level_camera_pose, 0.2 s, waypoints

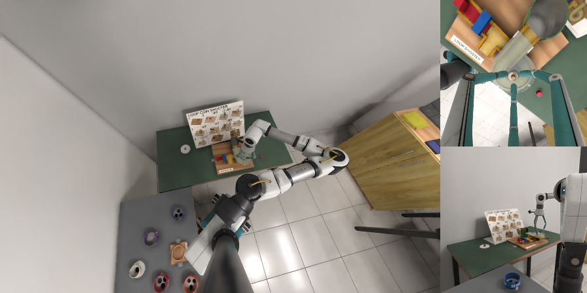R 166 952 383, 0 100 2, 90 -1 43, 30, tips 0 -21 198, 19 11 198, -18 11 198. Base. Head -48 64. Camera 1049, 0 90 43, 100 0 0
R542738346500600502590499543030t500500500i500500500m500500500 B500500500 E500500

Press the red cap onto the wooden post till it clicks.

R547732347501600502590499543032t500499501i501500501m499501501 E501500
